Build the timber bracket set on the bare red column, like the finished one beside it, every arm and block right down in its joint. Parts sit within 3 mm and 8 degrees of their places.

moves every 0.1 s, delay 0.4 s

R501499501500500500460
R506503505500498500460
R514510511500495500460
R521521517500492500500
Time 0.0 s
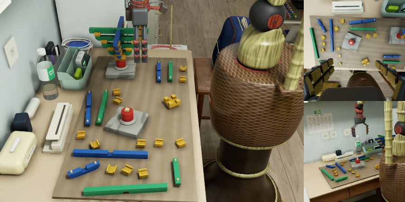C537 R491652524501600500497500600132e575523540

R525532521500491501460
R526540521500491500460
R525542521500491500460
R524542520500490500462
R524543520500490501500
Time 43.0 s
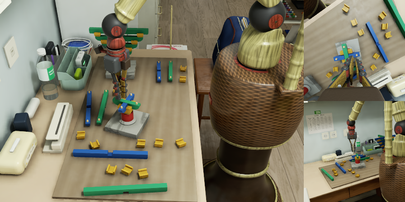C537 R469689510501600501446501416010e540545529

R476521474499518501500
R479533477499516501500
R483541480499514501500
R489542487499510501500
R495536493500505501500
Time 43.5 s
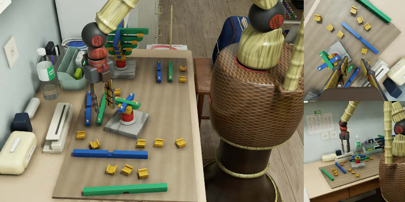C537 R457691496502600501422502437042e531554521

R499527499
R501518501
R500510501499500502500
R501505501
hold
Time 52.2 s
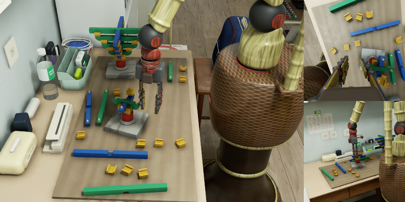C537 R500693500500600501403500524041e555539523

R504522498
R501514501
R501508502
R501503501
hold
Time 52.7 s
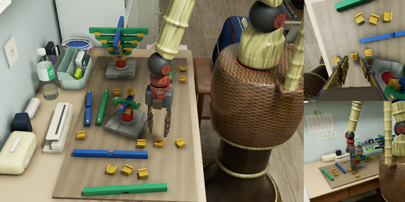C537 R508713488501600501402500518041e548550512

hold
hold
R501506501
R501513501500499500500
R501518501
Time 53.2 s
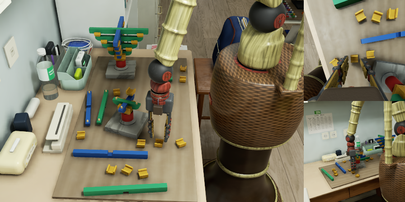C537 R508718488501600500402500518041e546554511

R500517500
R502513501
R501506501
hold
hold
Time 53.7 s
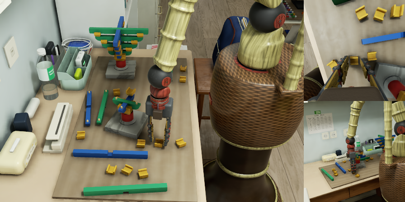C537 R508724488501600501402501517041e543557509

hold
R501499501500500500460
hold
hold
hold
hold
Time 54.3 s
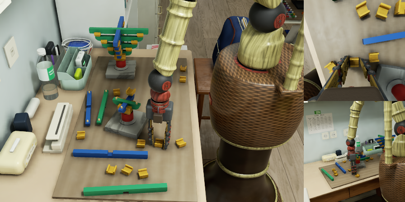C537 R508727488501600500402501517041e541560508

hold
hold
hold
R501494500
R501486500
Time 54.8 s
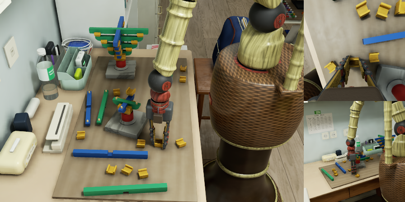C537 R508727488501600501402501517029e541561508

R500476502
R498467504
R494460506500501500500
R490456509500502500500
R485457514500502500500
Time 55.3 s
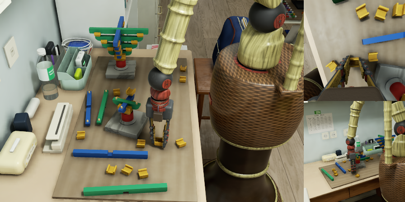C537 R508724488501600500402500517029e542559509

R480460518500503500500
R476464521500504499500
R473468523500504499500
R471472525501504500500
R469476527501504501500
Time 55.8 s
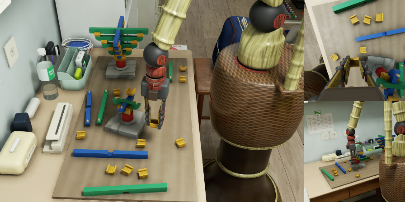C537 R503703492500600500402500520029e551546517

R468479528501505501500
R467483529500505500500
R466487529500505500500
R466492529500505501500
R469497526501505501500
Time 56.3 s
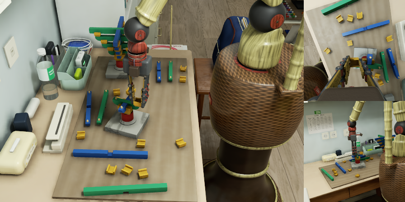C537 R487689505501600499404501527029e552540527

R475503522501504501500
R484509515
R493513507
R499513502
R502511501
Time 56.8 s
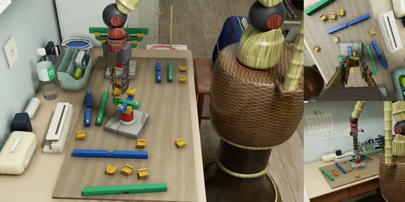C537 R469685519501600499407501536029e544542534

R502508501
R501504501
R501501501
hold
hold
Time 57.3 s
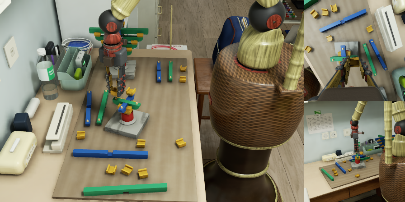C537 R466692521500600500407500537029e538546534

hold
R501501501
R500504501
R501506501
R501504500
R501502500
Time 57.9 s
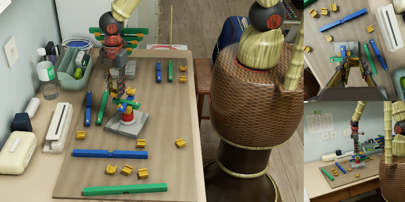C537 R466693521500600500407500537029e538547534

hold
hold
R501499501500500500512
hold
hold
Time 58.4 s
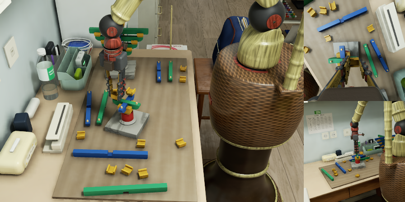C537 R466695521500600500407500537029e536548534

hold
hold
hold
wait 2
R501494501
R501486501
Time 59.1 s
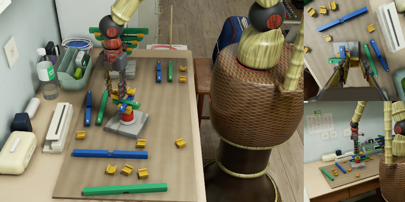C537 R466696521500600500407500537040e536549534

R504478497
R509473490500498500500
R517476478500495500500
R525485466500492500500
R531498459500490499500
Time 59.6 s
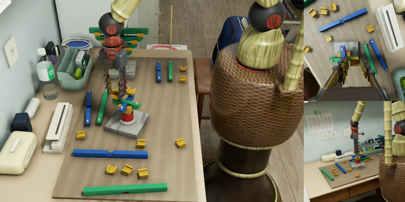C537 R466692521500600500407500537041e537547534

R531507457499490499500
R530517460499491500500
R527525464499491500500
R524535470499492499500
R518542476499494500500
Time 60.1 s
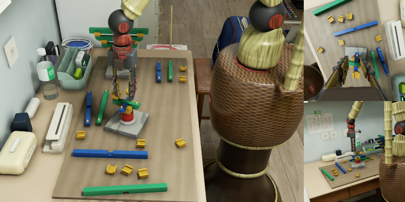C537 R478686505500600501403500525041e547541529

R513544483499496500500
R509541491
R505533497499499500500
R502523500
R501513501
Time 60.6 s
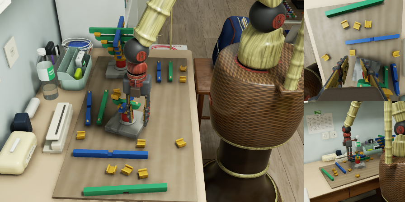C537 R489703489500600501401500512041e545547517

R501507501
R501503501
hold
hold
hold
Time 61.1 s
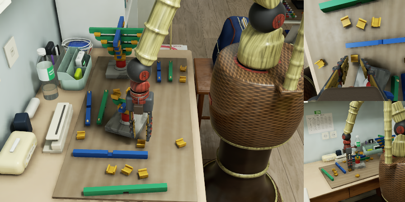C537 R491717487501600500401501510041e539557512

hold
R500506501
R500513501
R501519501
R501518501
R502513501
R501506501
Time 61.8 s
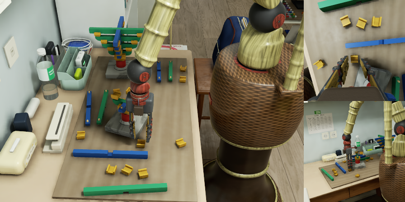C537 R491719487501600500401501510041e537558511

R501501501
hold
hold
R501498501500500500460
hold
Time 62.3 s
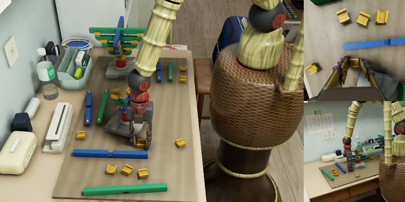C537 R491727487501600500401501510041e534564510

hold
hold
hold
hold
hold
hold
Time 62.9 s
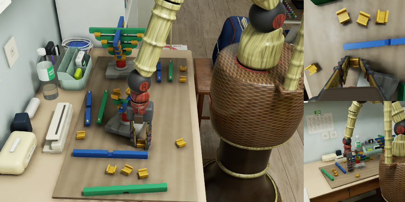C537 R491727487501600500401501510035e534565510

R501494501
R501487501
R500476502
R500466504500501500500
R499458510500503500500
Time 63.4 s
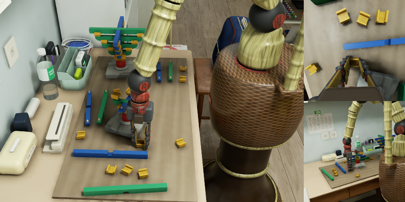C537 R491727487501600500401501510029e534565510

R498452517500505500500
R497451525500507499500
R496453531500509499500
R495459534501510500500
R495465535501510500500
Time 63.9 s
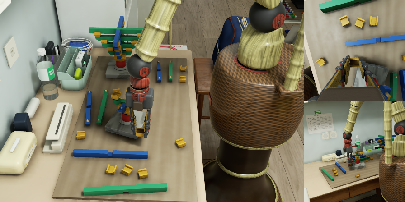C537 R490712489500600500401500513029e540555514

R496473534501510499500
R496480531501509499500
R497492524501507500500
R499505513
R500512504
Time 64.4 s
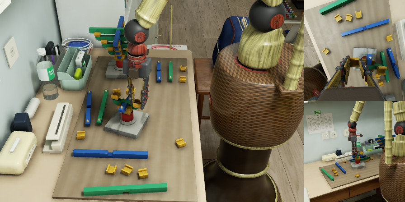C537 R488690505500600499404500529029e550541527

R501511501500500500500
R501507501
R501504502
R501501501
hold
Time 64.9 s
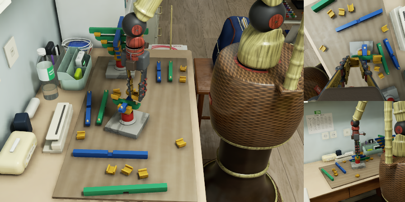C537 R487691513501600500407501537029e550539531

hold
hold
R501501501
R501504502
R501505502
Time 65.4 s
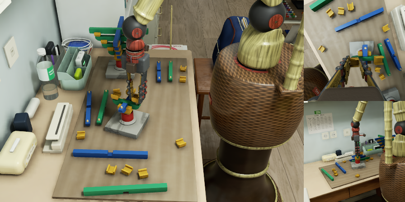C537 R487693513501600500407501537029e549541531

R500503501
R500501501
R501500501
hold
hold
R501499501500500500512
